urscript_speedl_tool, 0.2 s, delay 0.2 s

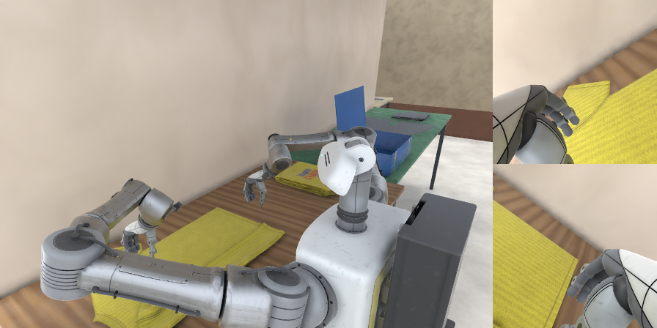R 22 618 1166, 0 100 0, -77 0 64, 38, tips 14 24 134, 25 77 135, 6 78 135, -11 78 131. L -349 640 870, 0 100 0, 86 0 -51, 57, tips 13 -15 134, 25 -93 136, 7 -83 136, -11 -84 131. Base. Camera 741, -1 36 93, 100 2 0

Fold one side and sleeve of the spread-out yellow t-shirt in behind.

speedl(in_tool([0.000, 0.000, 0.000, 0.00, 0.00, 0.00]), a=5) # right
rq_move(162) # right
set_thumb([0.000, 0.000, 0.000]) # right
set_index([0.000, 0.000, 0.000]) # right
set_middle([0.000, 0.000, 0.000]) # right
set_ring([0.000, 0.000, 0.000]) # right
speedl(in_tool([-0.028, 0.020, 0.050, 0.00, 0.00, -0.11]), a=5) # left
rq_move(160) # left
set_thumb([0.000, 0.002, 0.000]) # left
set_index([0.001, 0.032, 0.000]) # left
set_middle([0.000, 0.006, 0.000]) # left
set_ring([0.000, 0.007, 0.000]) # left
set_base([0.000, 0.000, 0.00])
